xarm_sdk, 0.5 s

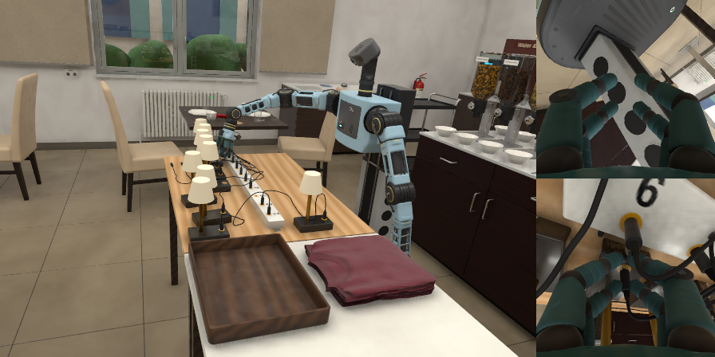R 625 -345 855, 30 20 -93, -45 89 5, 3, tips 19 -10 131, 19 10 131, -19 11 131, -19 -11 131. L -27 224 473, -10 -77 -63, 66 -53 53, 17, tips 19 17 131, 19 -17 131, -19 -16 131, -19 17 131. Base. Camera 966 1540 1465, -29 -89 -36, -96 28 7
right.set_servo_cartesian([625.4, -344.9, 854.8, 177.1, 21.2, -154.2])
right.set_gripper_position(26)
right.move_thumb(18.6, -9.9, 130.7)
right.move_index(18.6, 9.6, 131.1)
right.move_middle(-18.6, 11.5, 131.4)
right.move_ring(-18.6, -10.9, 131.2)
left.set_servo_cartesian([-26.8, 223.8, 472.6, 139.9, 34.1, 26.3])
left.set_gripper_position(131)
left.move_thumb(18.6, 16.8, 131.2)
left.move_index(18.6, -16.6, 131.1)
left.move_middle(-18.6, -16.5, 131.0)
left.move_ring(-18.6, 16.7, 131.1)
base.move(0.0, 0.0, 0.0)

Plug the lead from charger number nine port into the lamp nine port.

right.set_servo_cartesian([625.7, -344.7, 843.9, 176.9, 20.0, -154.3])
right.set_gripper_position(27)
right.move_thumb(18.7, -9.2, 130.4)
right.move_index(18.6, 9.8, 131.1)
right.move_middle(-18.6, -16.6, 116.4)
right.move_ring(-18.6, 15.5, 117.7)
left.set_servo_cartesian([-26.4, 223.6, 472.8, 140.0, 34.2, 26.4])
left.set_gripper_position(134)
left.move_thumb(18.6, 16.4, 130.7)
left.move_index(18.6, -17.2, 130.6)
left.move_middle(-18.6, -16.8, 131.1)
left.move_ring(-18.6, 16.5, 131.1)
base.move(0.2, 0.1, 0.0)
